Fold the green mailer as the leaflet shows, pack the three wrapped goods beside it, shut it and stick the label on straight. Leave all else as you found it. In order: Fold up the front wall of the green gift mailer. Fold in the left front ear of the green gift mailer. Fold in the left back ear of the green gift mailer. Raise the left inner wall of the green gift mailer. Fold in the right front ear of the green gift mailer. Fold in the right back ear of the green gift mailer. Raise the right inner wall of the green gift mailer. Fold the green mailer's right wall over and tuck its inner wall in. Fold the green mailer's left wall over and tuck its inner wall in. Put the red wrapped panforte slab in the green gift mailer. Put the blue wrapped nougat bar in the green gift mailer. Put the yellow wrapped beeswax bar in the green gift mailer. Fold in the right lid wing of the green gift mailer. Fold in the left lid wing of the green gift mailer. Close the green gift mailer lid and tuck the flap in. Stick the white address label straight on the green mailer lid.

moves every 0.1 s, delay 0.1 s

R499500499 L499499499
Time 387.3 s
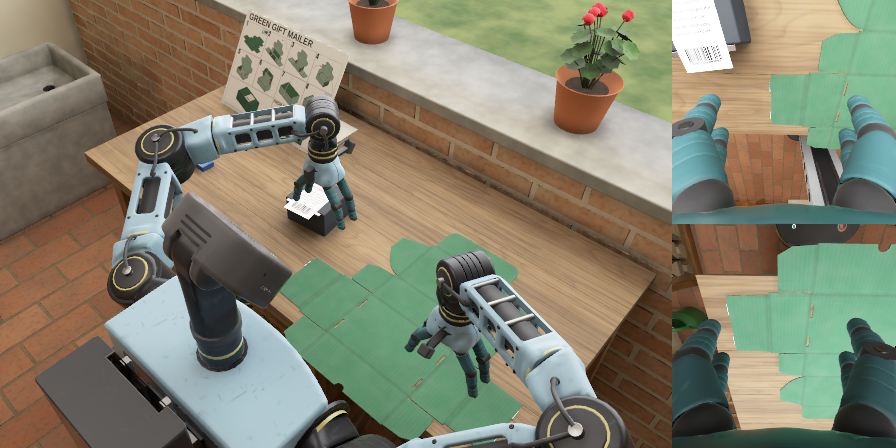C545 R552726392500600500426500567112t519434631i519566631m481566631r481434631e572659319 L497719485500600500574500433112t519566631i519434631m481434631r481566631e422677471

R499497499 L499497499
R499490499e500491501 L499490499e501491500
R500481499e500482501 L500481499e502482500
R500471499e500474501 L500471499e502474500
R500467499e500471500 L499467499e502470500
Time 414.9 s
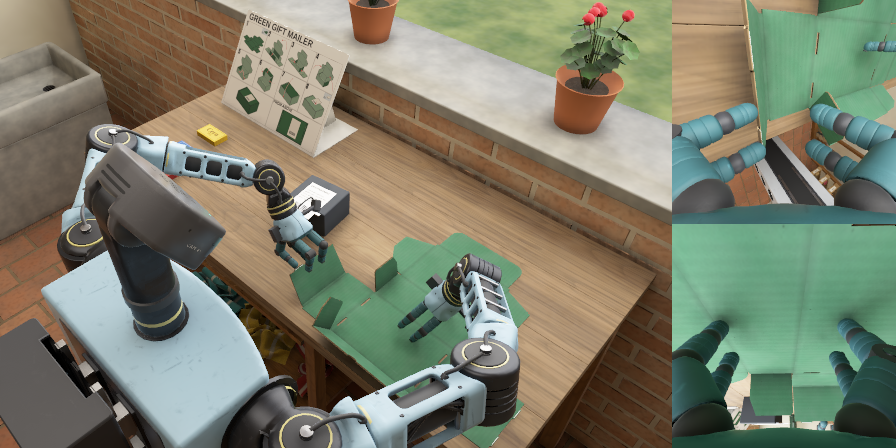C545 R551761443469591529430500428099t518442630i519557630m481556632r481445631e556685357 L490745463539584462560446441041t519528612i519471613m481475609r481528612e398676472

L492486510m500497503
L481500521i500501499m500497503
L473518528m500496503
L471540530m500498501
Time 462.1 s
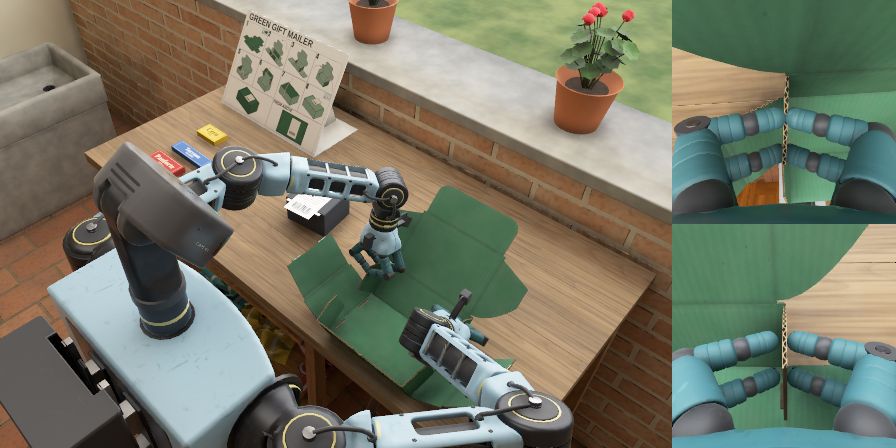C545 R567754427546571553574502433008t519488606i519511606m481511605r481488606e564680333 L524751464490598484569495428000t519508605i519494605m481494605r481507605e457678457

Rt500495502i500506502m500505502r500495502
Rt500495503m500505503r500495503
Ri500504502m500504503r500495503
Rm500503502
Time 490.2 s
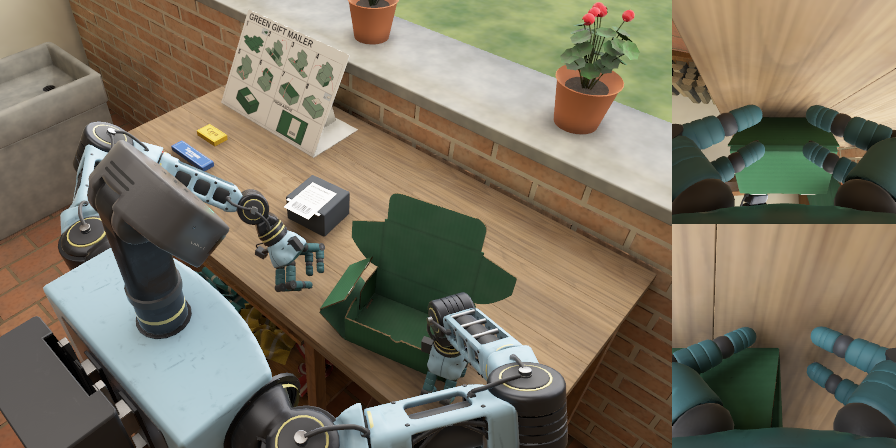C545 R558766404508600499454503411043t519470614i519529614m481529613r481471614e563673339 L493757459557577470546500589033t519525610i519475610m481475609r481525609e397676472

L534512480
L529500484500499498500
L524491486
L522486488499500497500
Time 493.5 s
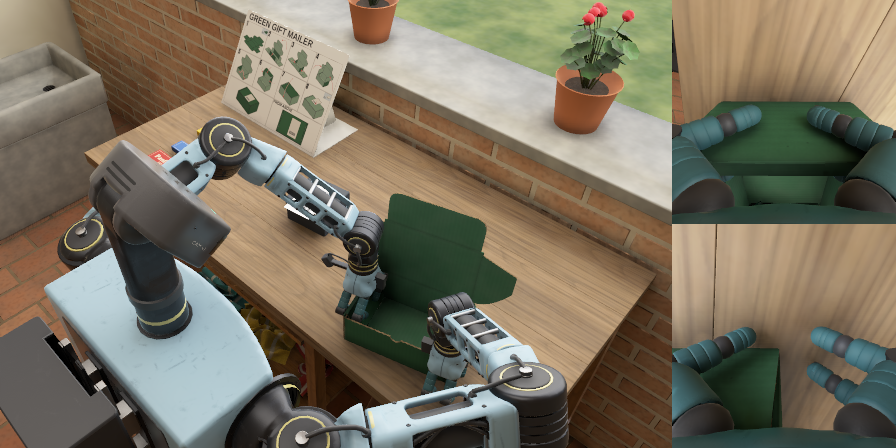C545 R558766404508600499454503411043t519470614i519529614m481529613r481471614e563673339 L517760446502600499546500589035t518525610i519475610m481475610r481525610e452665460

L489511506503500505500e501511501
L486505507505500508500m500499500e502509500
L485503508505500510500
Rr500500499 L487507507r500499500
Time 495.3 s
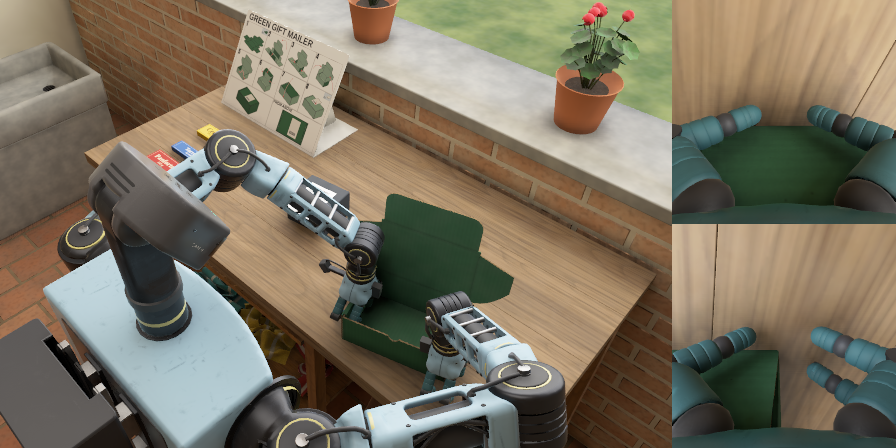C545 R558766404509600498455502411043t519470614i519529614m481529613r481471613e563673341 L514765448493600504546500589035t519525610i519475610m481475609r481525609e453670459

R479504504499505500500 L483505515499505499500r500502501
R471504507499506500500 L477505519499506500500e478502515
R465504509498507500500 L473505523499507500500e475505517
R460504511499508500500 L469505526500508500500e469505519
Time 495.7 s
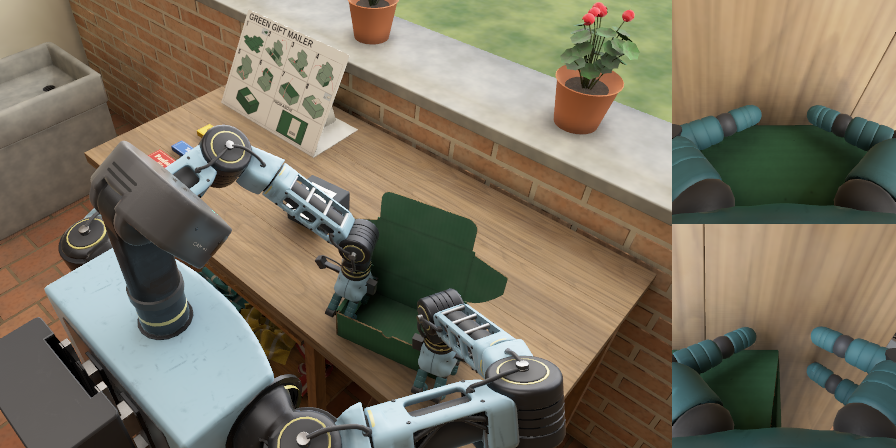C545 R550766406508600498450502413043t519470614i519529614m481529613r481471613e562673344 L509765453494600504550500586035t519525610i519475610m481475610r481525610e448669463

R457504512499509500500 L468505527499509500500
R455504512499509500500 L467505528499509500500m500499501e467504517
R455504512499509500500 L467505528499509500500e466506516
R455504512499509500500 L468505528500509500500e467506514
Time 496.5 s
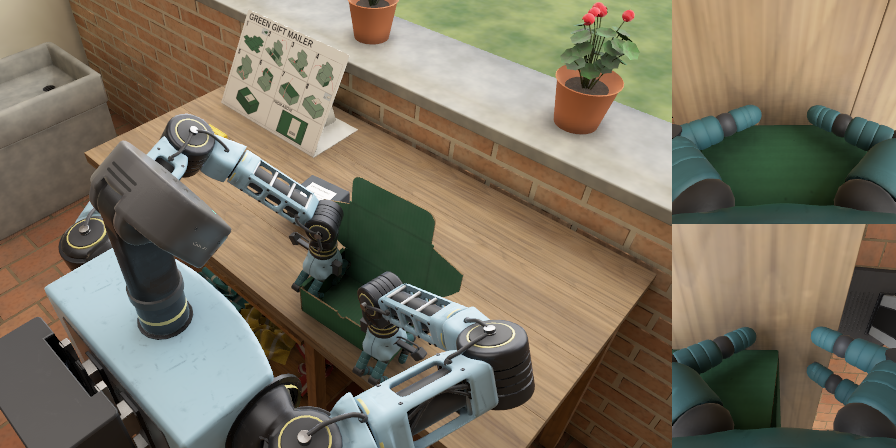C545 R525766415508600496435502424043t519470614i519529614m481529613r481471613e555675360 L492765468495600505565499576035t519525610i519475610m481475610r481525610e430670471

R481504504 Lr500501500
L490505508
hold
R499504499
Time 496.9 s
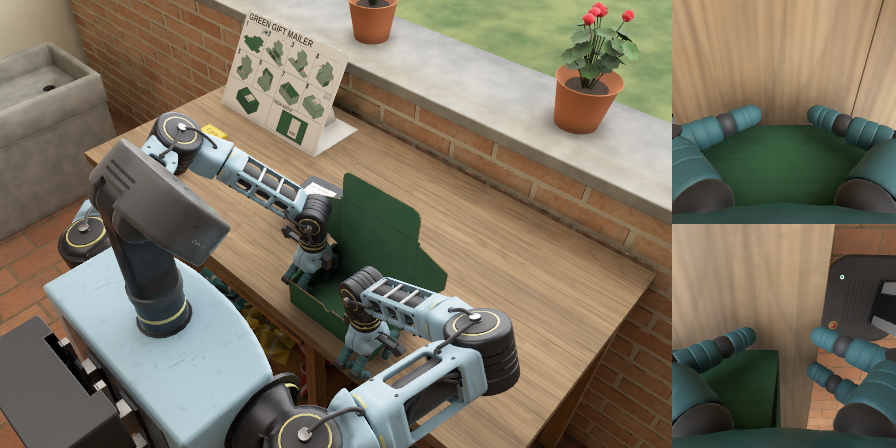C545 R520766416508600495433502426043t519470614i519529614m481529613r481471613e553675362 L489765470495600505567499574035t519525610i519475610m481475610r481525610e427670472

R499504499
hold
L497505502
R499503499 L499505500m500500501
R498502500499501501500t500498501i500502501m500503502r500498501 L501505498
R497499501500501502500i500502502
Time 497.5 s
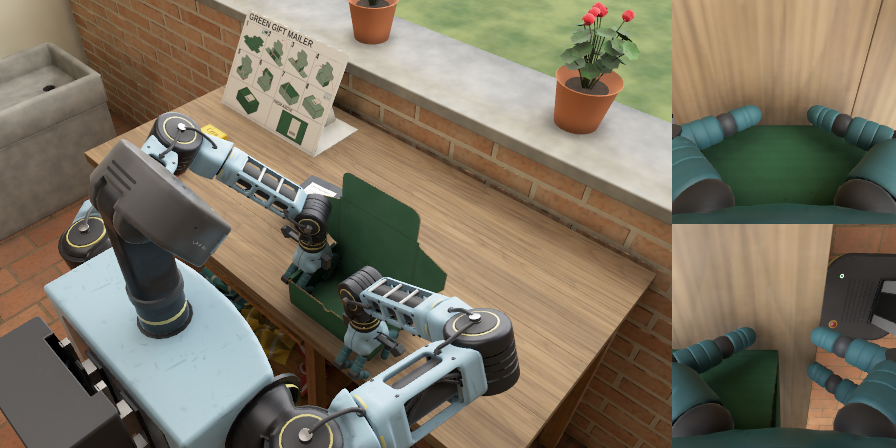C545 R520766416508600496433502426043t519470614i519529614m481529613r481471613e553675362 L489765470495600505567499574035t519525610i519475610m481475610r481525610e427671472

R496495502502500504500t500496503i500505503m500505504r500495504
R496493503503500506500 L500505499r500501500
R496488503503500506500r500497502 Lr500499500
R497476502502500505500i500501501 Lm500500499
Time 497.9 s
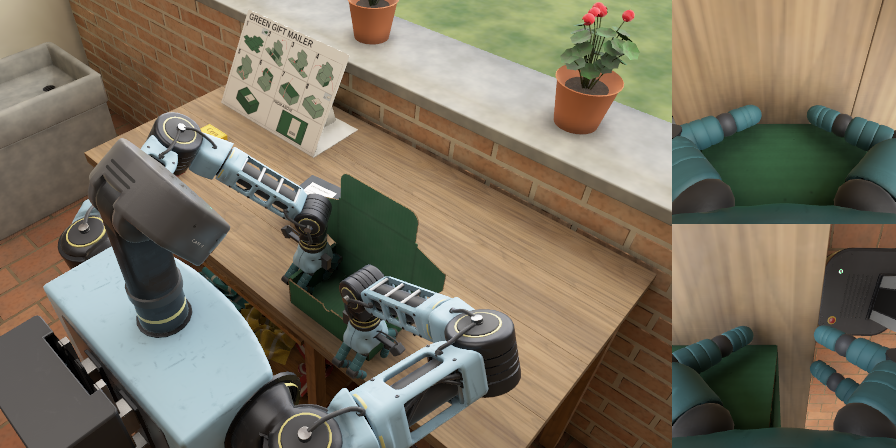C545 R519764417503600497433500426051t519466617i519533616m481534617r481466617e554675360 L489765470496600505568499574035t519525610i519475610m481475610r481525610e427671472

R498462501
R499446500
R500435500
R501428498
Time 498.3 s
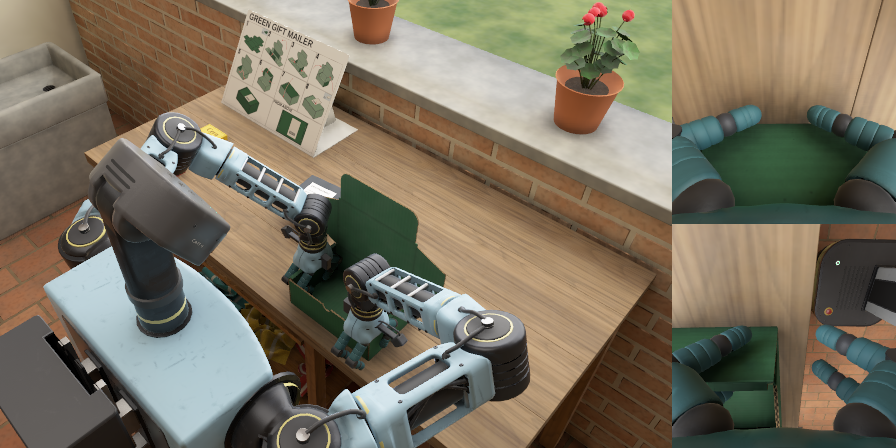C545 R518752417500600499433499426052t519466617i519534617m481534617r481466617e556669357 L490765470496600505568499574035t519525610i519475610m481475609r481525610e427671472

R504428494e502464484
R514442479
R525459461
R535475447499501500500 Lm500499500
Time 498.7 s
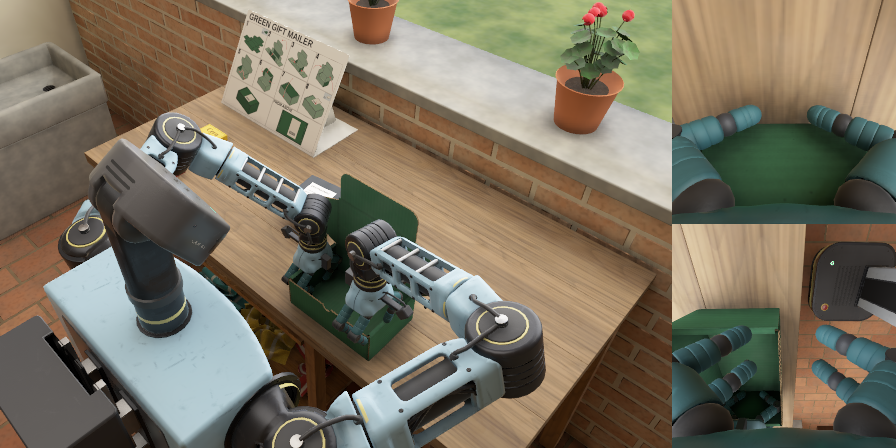C545 R520731414500600500433500426052t519466617i519534617m481534617r481466617e559659348 L490765470496600505568499574035t519525610i519475610m481475609r481525610e427671472

R541485439
R542490436
R543492435
R542493435499501500500
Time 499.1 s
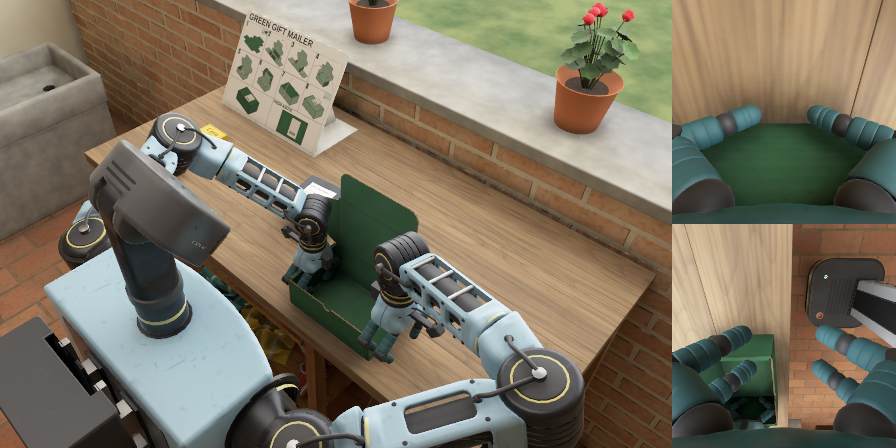C545 R533726396500600500432500427052t519466617i519534617m481534617r481466617e564660324 L490765470496600505568499574035t519525610i519475610m481475609r481525610e426671472

R542493435
R542493435
R542493435
R542493435498501500500
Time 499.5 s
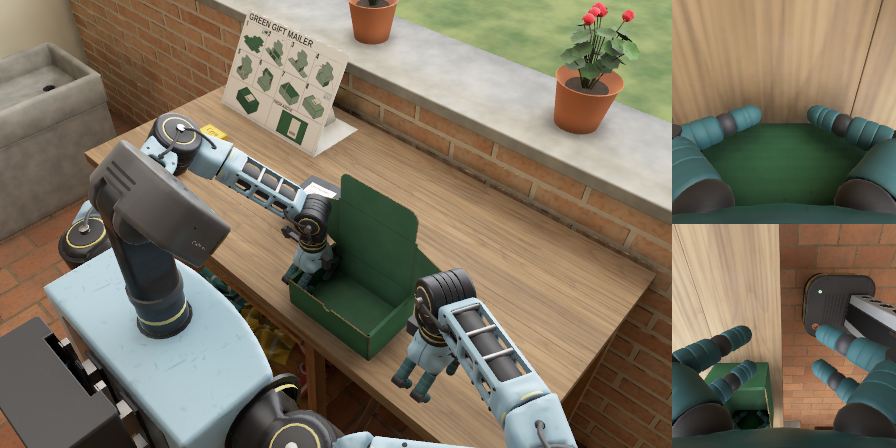C545 R546723376500600501432500427052t519466617i519534617m481534617r481466617e560666298 L490765470496600505568499574035t519525610i519475610m481475609r481525610e426671472

R540493438
R529495454
hold
R506499489
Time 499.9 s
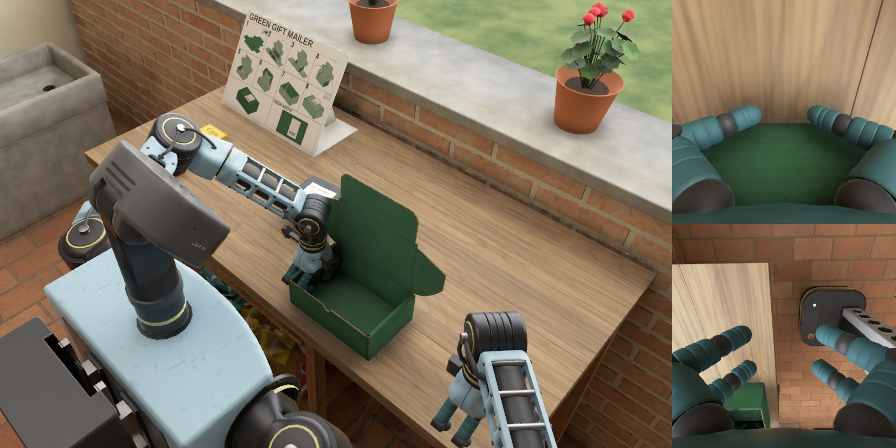C545 R558721359499600500431500427052t519466617i519534617m481534617r481466617e552673282 L490765470496600505568499574035t519525610i519475610m481475609r481525610e426671472

hold
hold
hold
hold
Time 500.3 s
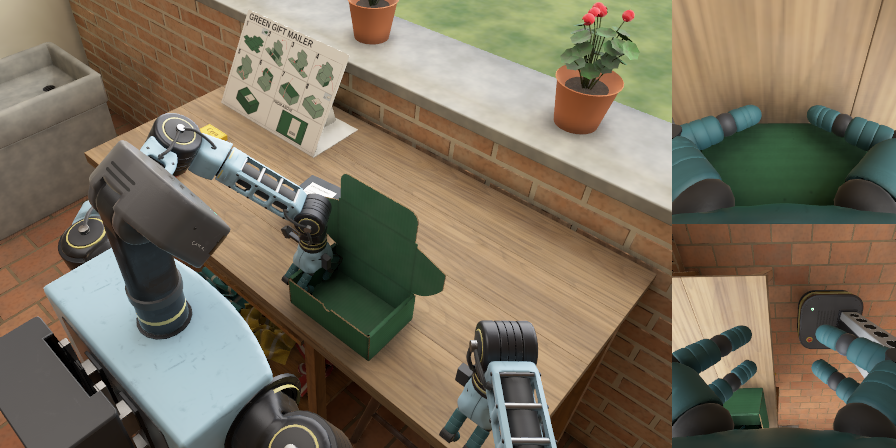C545 R559721357500600499431499428052t519466617i519534617m481534617r481466617e551673282 L490765470496600505568499574035t519525610i519475610m481475609r481525610e426671472

hold
hold
R499499499 Lm500498500
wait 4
L500501498499500500500m500499500
L501497498498500499500
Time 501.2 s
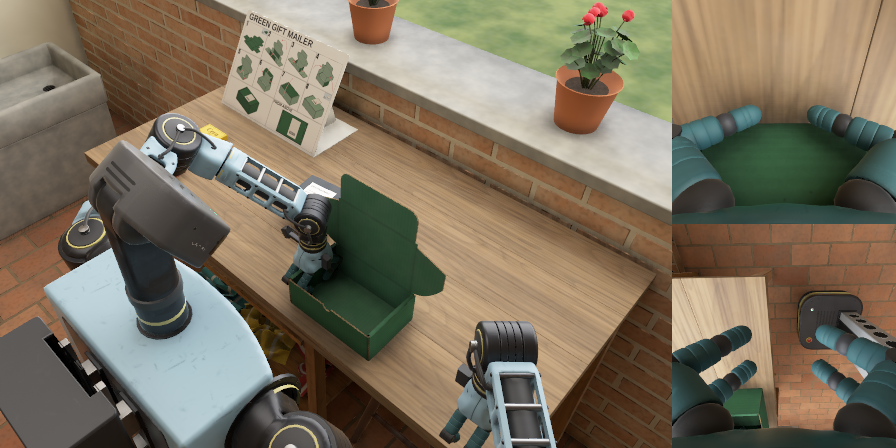C545 R559721357500600499431499428052t519466617i519534617m481534617r481466617e551673282 L490765470497600505568499574035t519525610i519475610m481475609r481525610e426671472

L501493497496500498500
L502488497496500497500
L501475497497500497500
L500461498m500500501
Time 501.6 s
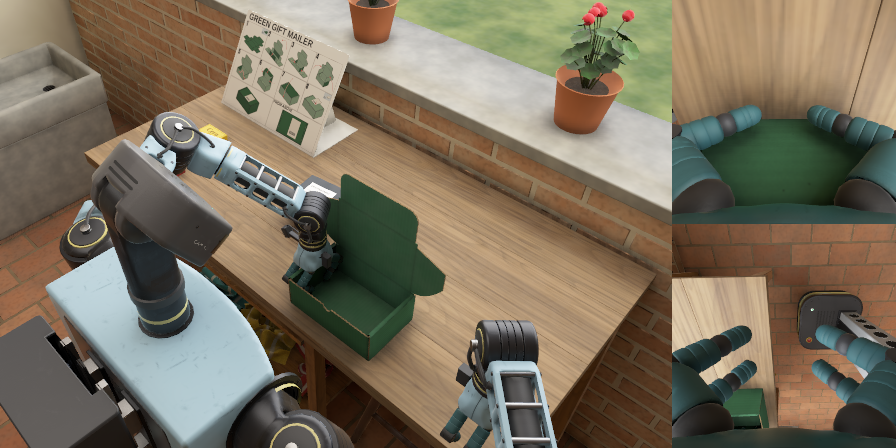C545 R559721357500600499431499428052t519466617i519534617m481534617r481466617e551673282 L490763469499600501568500574035t519525610i519475610m481475609r481525610e424670473

L499446499m500501500
L499435500m500501500
L498428500
L493427499
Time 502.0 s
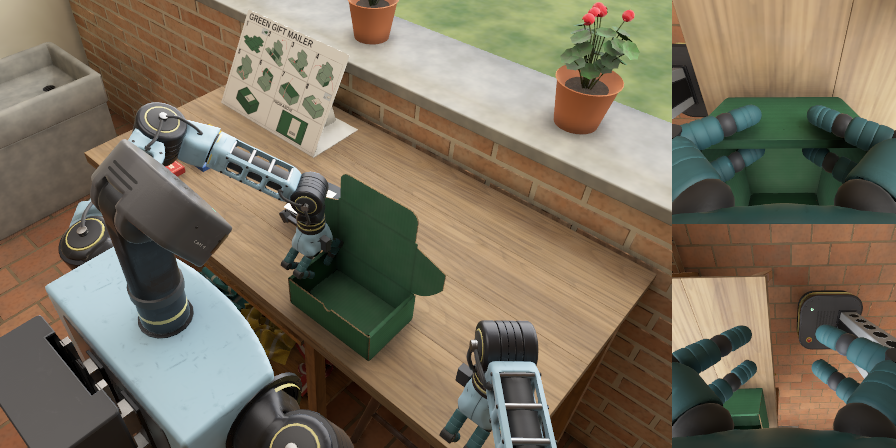C545 R559721357500600499431499428052t519466617i519534617m481534617r481466617e551673282 L491744469501600501568499574035t519525610i519475610m481475610r481525610e418663473

L475439499
L455455499499501501500
L437471499
L428481499
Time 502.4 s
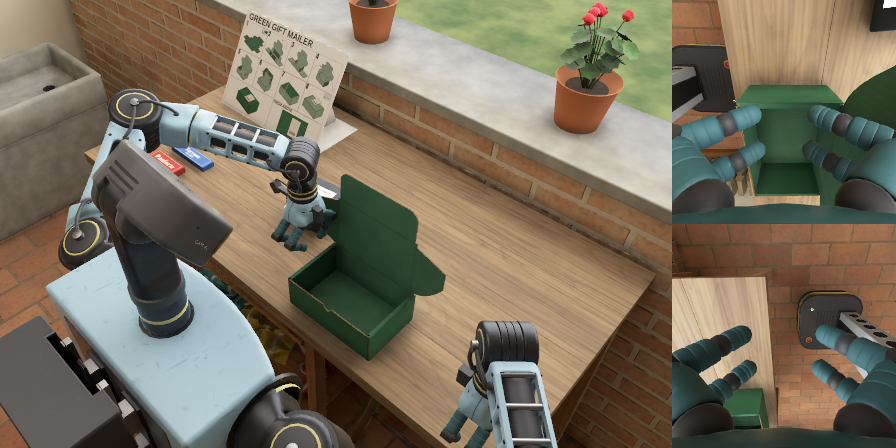C545 R559721357499600499431499428052t519466617i519534617m481534617r481466617e551673282 L480728469501600501568499573035t519525610i519475610m481475610r481525610e404658472

L424486499499501501500
L423487498
L423488498500501501500
L427489497
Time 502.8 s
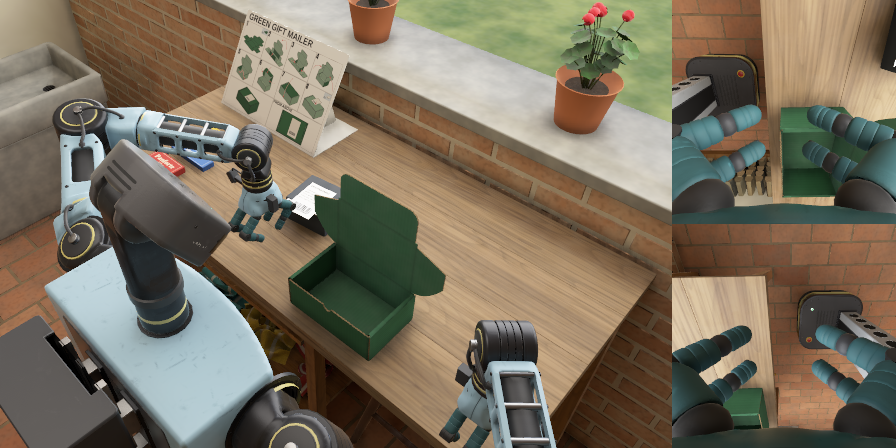C545 R559721357500600499431499428052t519466617i519534617m481534617r481466617e551673282 L460724469502600500568499573035t519525610i519475610m481475610r481525610e379665465

L447492497500501502500
L469496498
L487499499
hold
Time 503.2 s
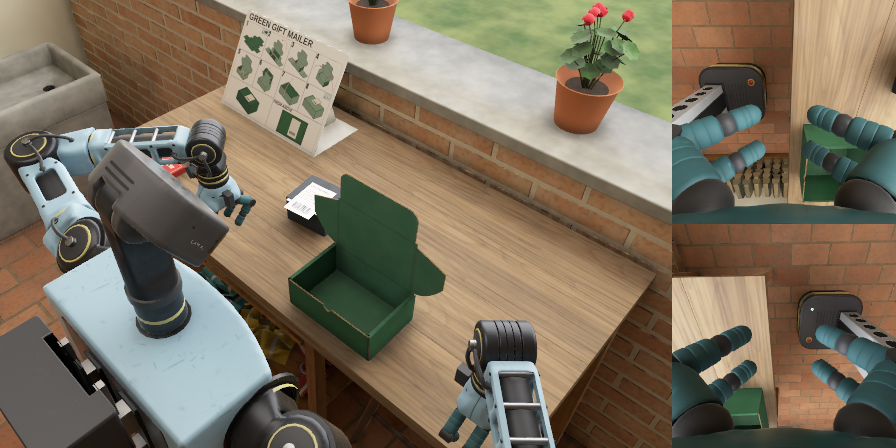C545 R558721357500600499431499428052t519466617i519534617m481534617r481466617e551673282 L444721468501600500569499572035t519525610i519475610m481475610r481525610e368672458

hold
hold
hold
hold
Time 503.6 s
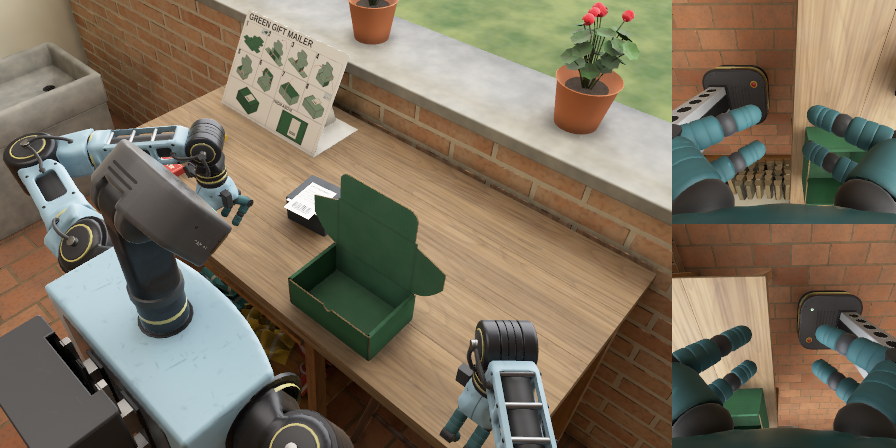C545 R559721357500600499431499428052t519466617i519534617m481534617r481466617e551673282 L443721468500600500569500572035t519525610i519475610m481475610r481525610e368672458

L498499500
hold
hold
L498500499
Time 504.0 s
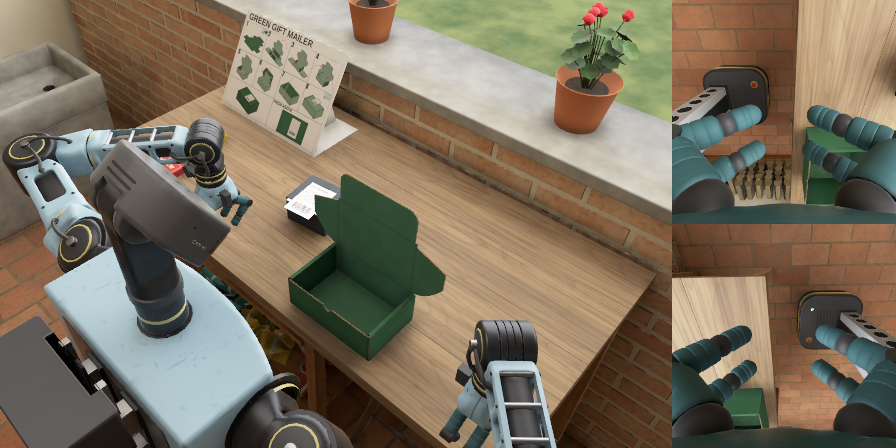C545 R559721357500600499431499428052t519466617i519534617m481534617r481466617e551673282 L443721468500600500569500572035t519525610i519475610m481475610r481525610e368673458

hold
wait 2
Lm500499500r500501500
Lt500505507i500495507m500495507r500505507
Lt500517517i500483517m500482517r500518517
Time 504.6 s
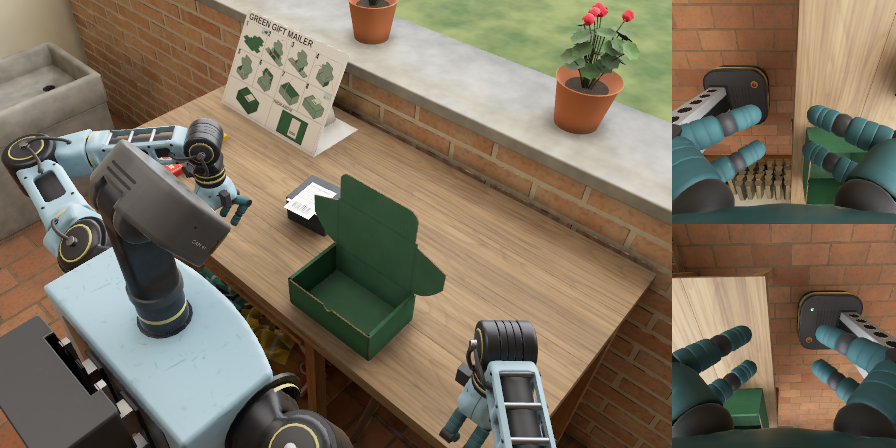C545 R559721357500600499431499428052t519466617i519534617m481534617r481466617e551673282 L443721468500600500569500572037t519526611i519474611m481474611r481526611e367673458

Lt500530520i500469520m500468520r500532520
Lt500533514i500469515m500468515r500532515
Lt500521505i500474506m500474506r500526506
Lt500509501
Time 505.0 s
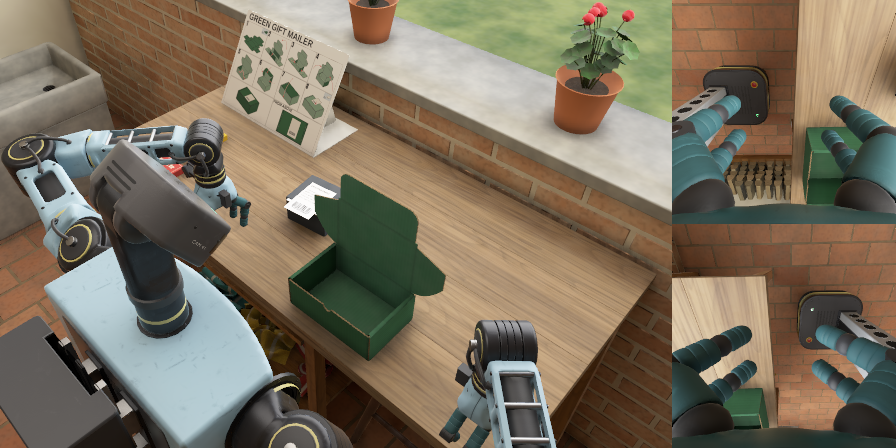C545 R559721357500600499431499428052t519466617i519534617m481534617r481466617e551673282 L443721468500600500569500572099t519559631i519444631m481444631r481556631e367673458

Lt500504500
Li500498500
hold
Rt500496504i500504504m500504504r500496504
Rt500485511i500515511m500514511r500485511
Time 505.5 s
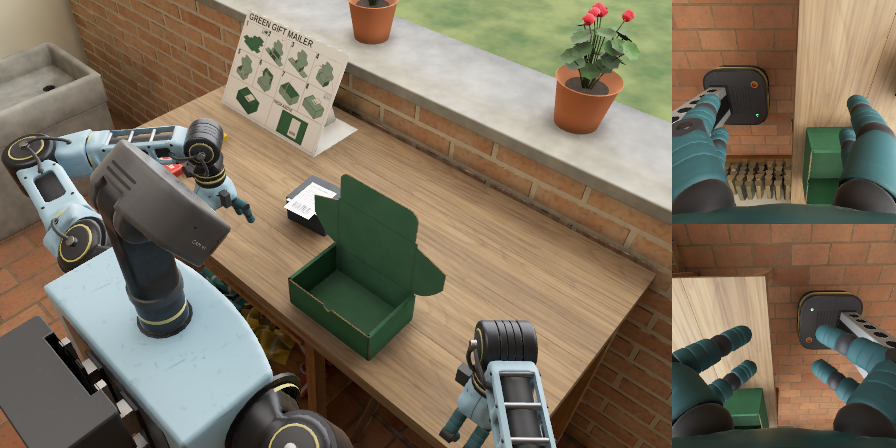C545 R559721357500600499431499428052t519466617i519534617m481534617r481466617e551673282 L443721468500600500569500572112t519566631i519434631m481434631r481566631e367673458

Rt500475513i500525513m500525513r500475513
Rt500475510i500527510m500527510r500473510
Rt500485504m500518504
Rt500492500m500509501
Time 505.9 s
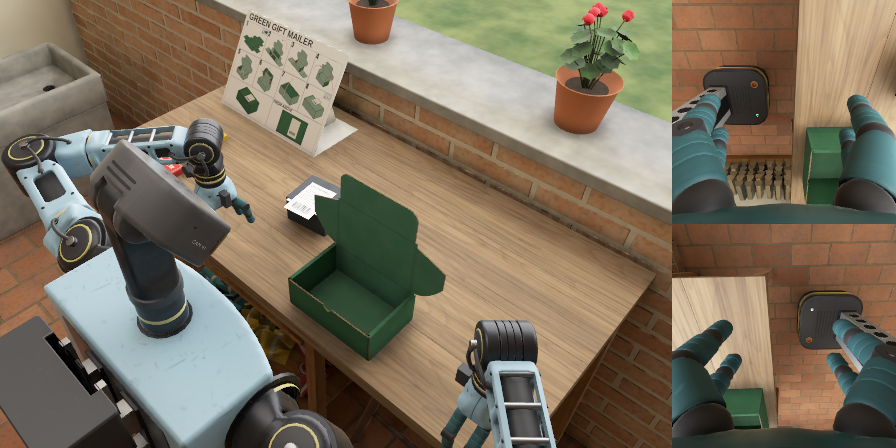C545 R559721357500600499431499428110t519437632i519563631m481563631r481437631e551673282 L443721468500600500569500572112t519566631i519434631m481434631r481566631e367673458

hold
hold
Rm500501500
B499505496
B498514489
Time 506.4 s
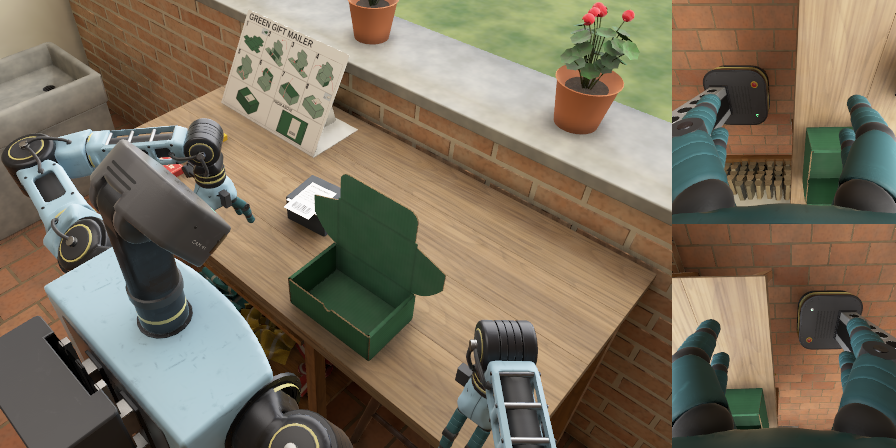C545 R559721357500600499431499428112t519434631i519566631m481566631r481434631e550673282 L443721468500600500569500572112t519566631i519434631m481434631r481566631e367673459

B497525480
B496535472
B494544464
B493552458
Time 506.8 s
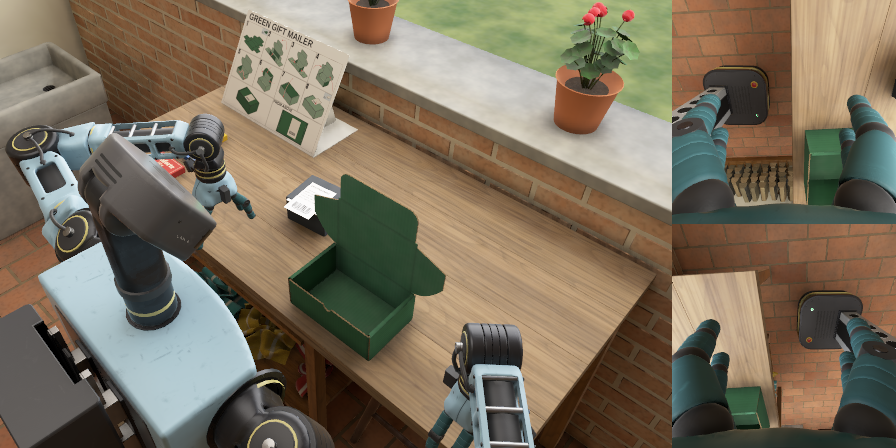C545 R548721356499600499426499433112t519434631i519566631m481566631r481434631e534673282 L441721476500600500575500567112t519566631i519434631m481434631r481566631e365673472

B493558453
B493563449
B493567446
L499500501 B493569444
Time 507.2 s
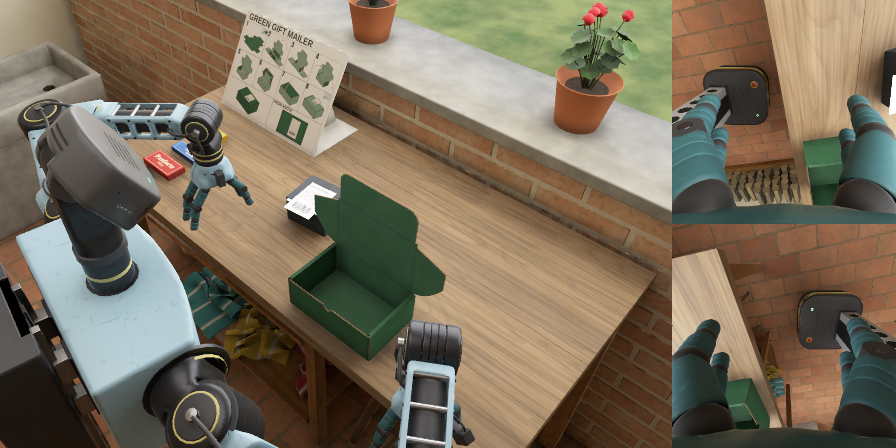C545 R527721357499600499417499445112t519434631i519566631m481566631r481434631e503673285 L439721491500600500584500555112t519566631i519434631m481434631r481566631e363673498

B493569444
B493567446
B493563448
B494558452
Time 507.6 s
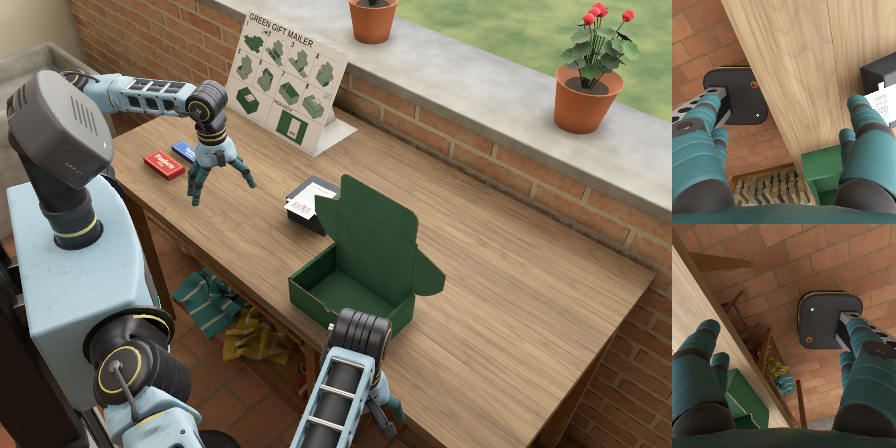C545 R507721361499600499410499457112t519434631i519566631m481566631r481434631e470673294 L439721506500600500590500543112t519566631i519434631m481434631r481566631e365673527

B494552457
B495545464
B495536471
B496526479
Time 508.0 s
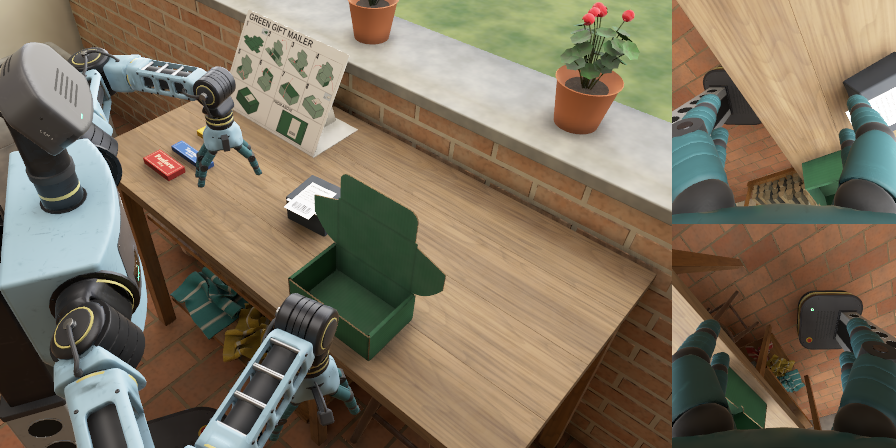C545 R492721366499600499405499468112t519434631i519566631m481566631r481434631e448673304 L441722519500600500595500532112t519566631i519434631m481434631r481566631e370673546

B497516487
hold
hold
hold
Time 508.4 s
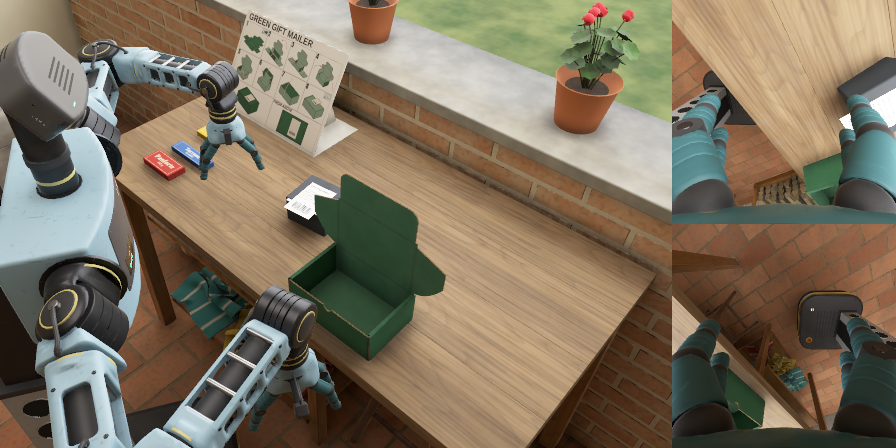C545 R487721368499600499404499471112t519434631i519566631m481566631r481434631e444673306 L441721522500600500596500529112t519566631i519434631m481434631r481566631e371673550

hold
hold
L482505517500496500500
L466510532500492500500
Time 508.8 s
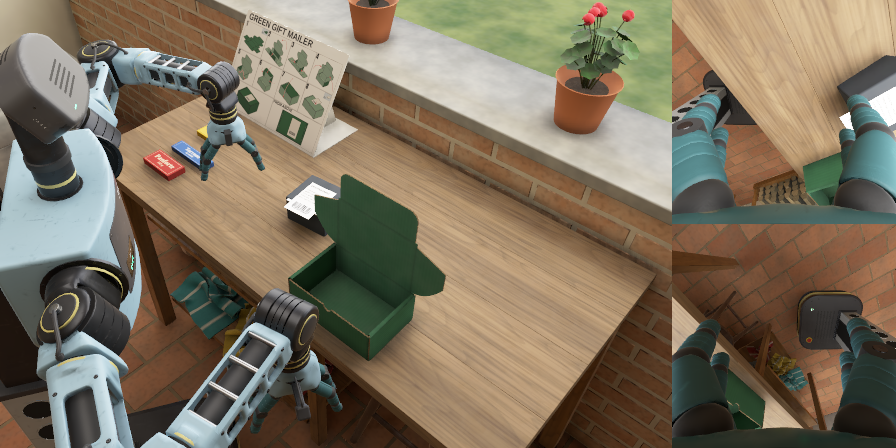C545 R487721367499600499404499471112t519434631i519566631m481566631r481434631e444673306 L441721521500600500596500529112t519566631i519434631m481434631r481566631e370673549

L452515545500488500500
L446516550500487500500
L444517553500486500500
L443518553501486501500e445518464
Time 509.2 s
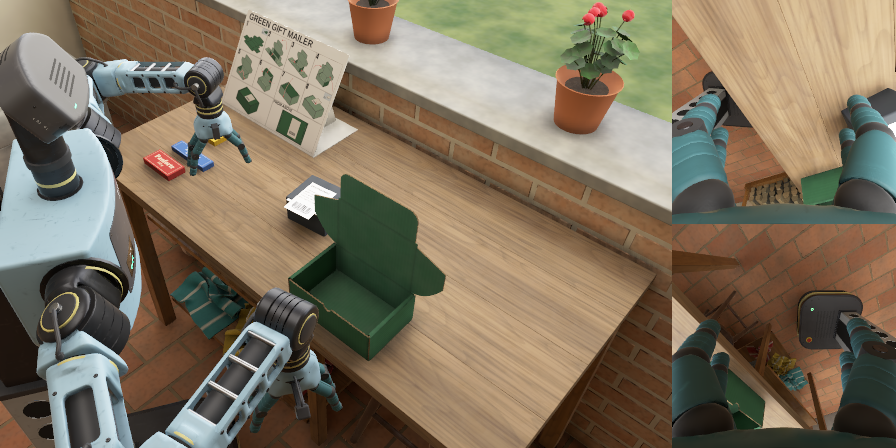C545 R487721367499600499404499471112t519434631i519566631m481566631r481434631e444673306 L428726535501600499592499540112t519566631i519434631m481434631r481566631e350685542

L443518553501486501500e451508464
L443517553501487501500t500498500i500501501m500502501r500498501e459504466
L445517552501487501500t500495502i500508503m500508503r500492503e467504470
L448518549501488501500t500496500i500505500m500505500r500495500e474504474
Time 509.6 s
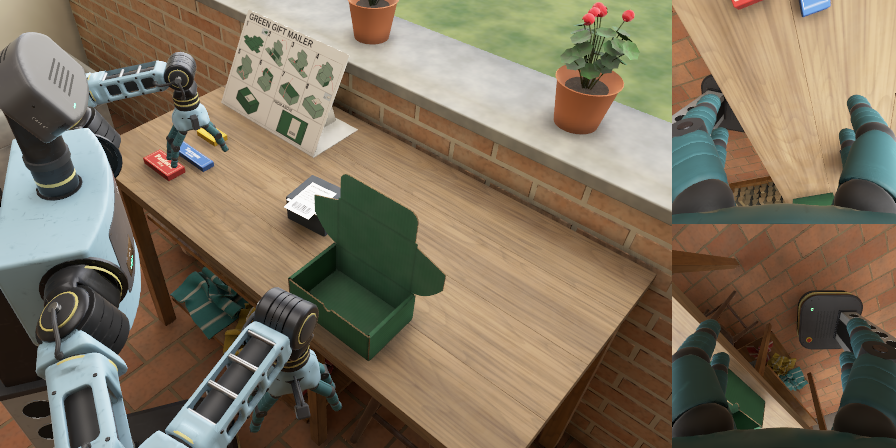C545 R487721368499600499404499471112t519434631i519566631m481566631r481434631e444673306 L411731551501600499585500553112t519565632i519434631m481434631r481566631e336688531

L455518541501489501500t500497501i500507502m500507502r500493502e482503480
L463516534501491501500t500490502i500517503m500517503r500483503e487502485
L470514527501493501500t500498499i500502499m500502499r500498499e492502490
L475513523501494501500
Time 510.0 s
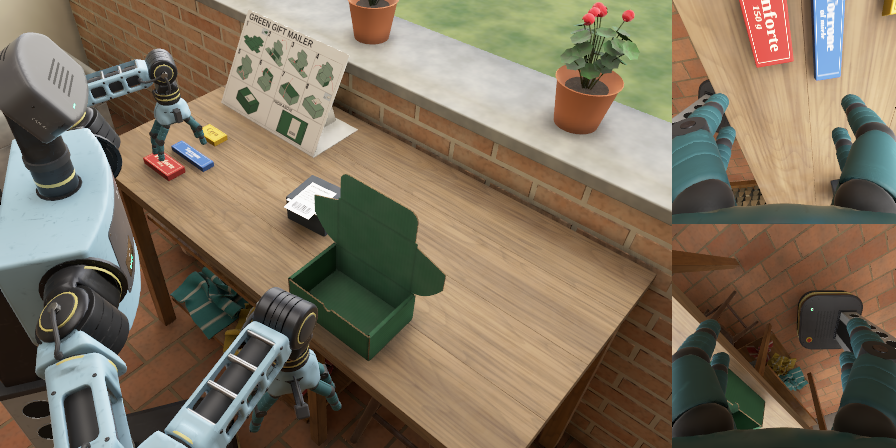C545 R487721368499600499404499471112t519434631i519566631m481566631r481434631e444673306 L396737565501600499578500563092t519556633i519448634m481448634r481552634e331689525

L479512520501495501500t500502498i500495497m500495497r500505497
L481511518501495500500t500498499i500500498m500500498r500500498
L482511516501496500500t500497499i500502499m500503499r500498499
L482511516501496500500t500496500i500504500m500504500r500496500
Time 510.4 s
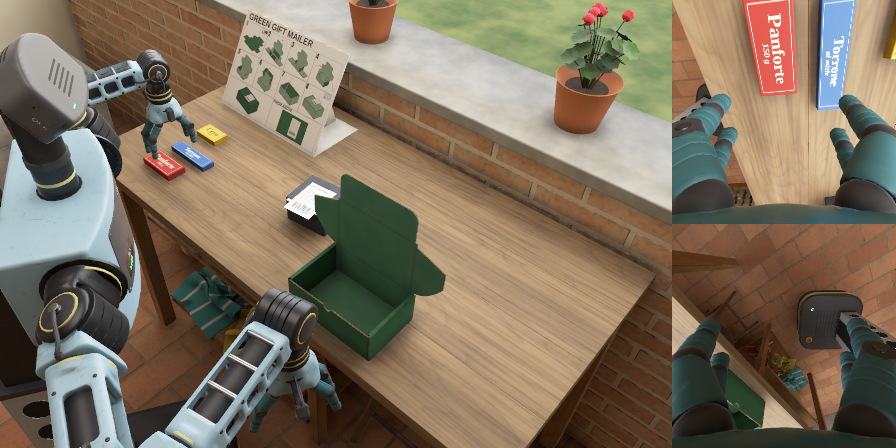C545 R487721368499600499404499471112t519434631i519566631m481566631r481434631e444673306 L391740570500600499575500566097t519557631i519444631m481444631r481556631e330689524

L482511516501496500500t500495500i500505500m500505500r500495500e499503497
L483511516501496500500t500495500i500505500m500505500r500495500
L483511515500496500500t500496500i500504500r500496500
L484510514500496500500t500495500i500504500m500504500r500496500
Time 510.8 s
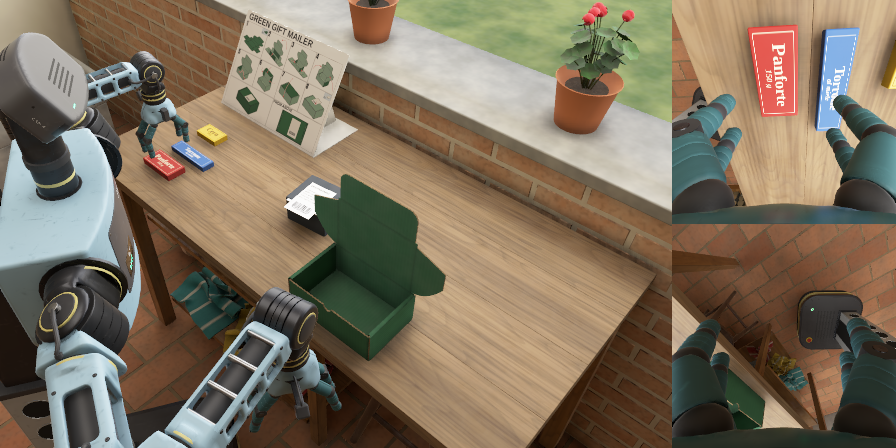C545 R487721368499600499404499471112t519434631i519566631m481566631r481434631e444673306 L385745576500600500571500570085t519551631i519450631m481450631r481551631e330690523

L488507511t500494501i500509501m500509501r500491501
Lt500498500i500502500m500502500r500497500
Lt500492500i500512500m500512500r500488500
Lt500501499i500498499m500498499r500502499
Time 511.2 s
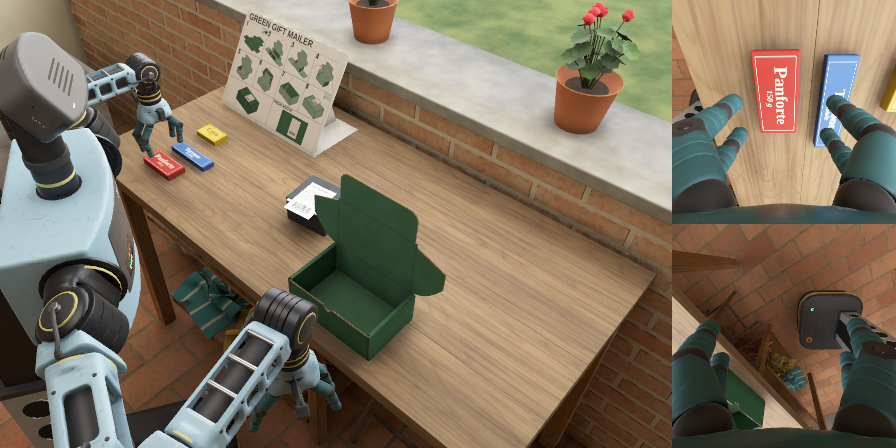C545 R487721368499600499404499471112t519434631i519566631m481566631r481434631e444673306 L382746579501600499570500572076t519546632i519455632m481455632r481545632e330690523

hold
Lt500504500
Li500497500m500497500r500503500
hold
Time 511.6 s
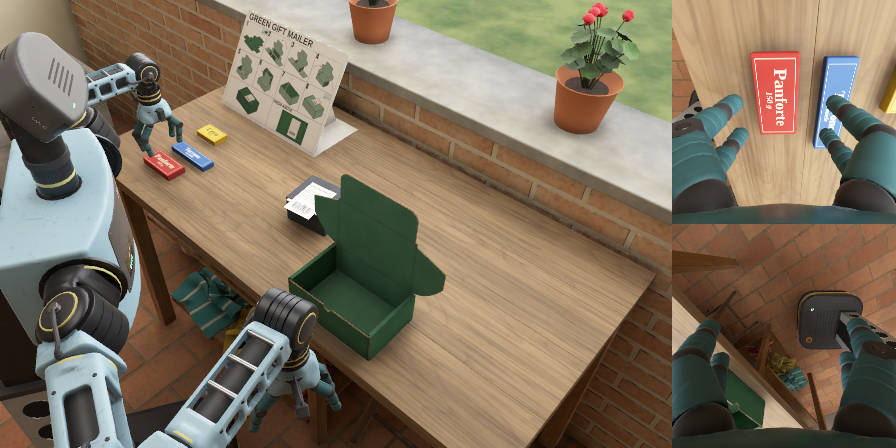C545 R487721368499600499404499471112t519434631i519566631m481566631r481434631e444673306 L382746579500600500570500572078t519547631i519453631m481453631r481547631e330690523

L500500499
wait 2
L497519495500499500500t500501500i500499500m500499500r500501500e498504496
L495537492e498508494
L494547492e499509495
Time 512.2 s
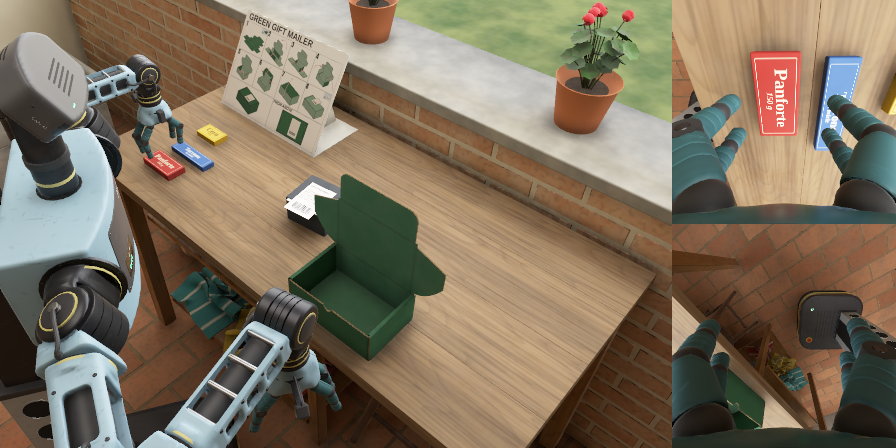C545 R487721368499600499404499471112t519434631i519566631m481566631r481434631e444673306 L381753578500600499569500572080t519548631i519452631m481452631r481548631e330691522

L496544494500499500500e501510497
L498530497
hold
hold
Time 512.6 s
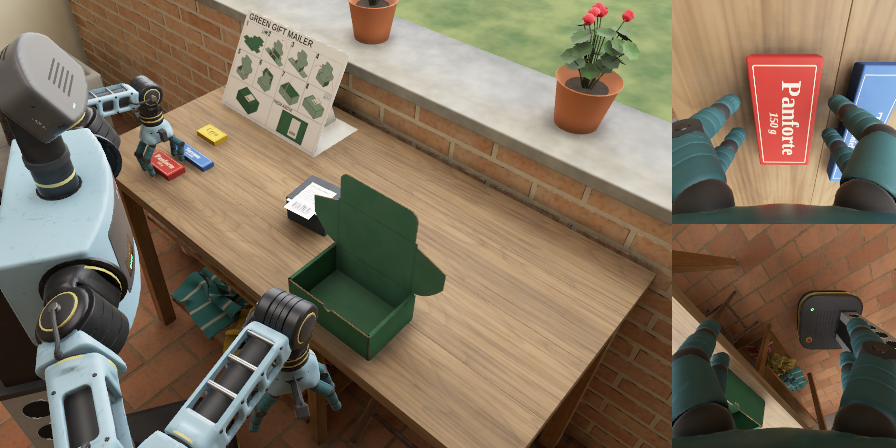C545 R487721368499600499404499471112t519434631i519566631m481566631r481434631e444673306 L381762577500600499569500573080t519548631i519452631m481452631r481548631e330693522

L499501499t500495500i500506500m500506500r500494500
Lt500489500i500512500m500512500r500488500
Lt500489500i500512500m500512500r500488500
Lt500489500i500512500m500512500r500488500
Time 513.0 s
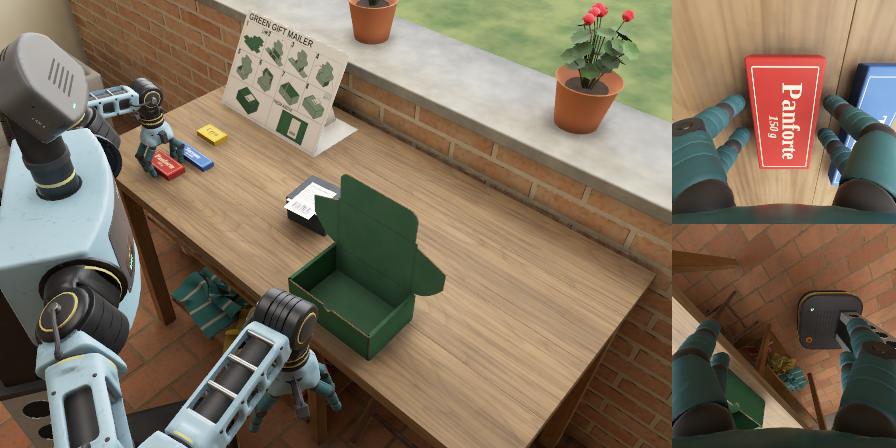C545 R487721368499600499404499471112t519434631i519566631m481566631r481434631e444673306 L381763577500600500569500573062t519539631i519461631m481461631r481539631e330693522

Lt500497500i500505500m500505500r500495500
Lt500490498i500516497m500516497r500483497
Lt500481495i500529492m500530492r500470492
Lt500476494i500536488m500536488r500463488
hold
Lt500479495r500466489
Li500534489m500534489
Lt500480495r500467489
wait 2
L500476499i500533490m500533490r500468490
